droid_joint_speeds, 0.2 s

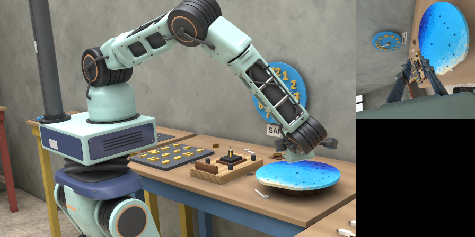R joints 89 68 27 88 34 70 -59, 390 -308 147, 62 69 -37, -15 -36 -92, 30. Torso joints 419. Base. Camera -623 -1126 535, 60 77 -21, 77 -63 -8

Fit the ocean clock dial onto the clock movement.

[0.13, 0.90, -0.09, -1.35, 0.15, 0.99, 0.39, 0.79, 0.000, 0.000, 0.000, 0.00]
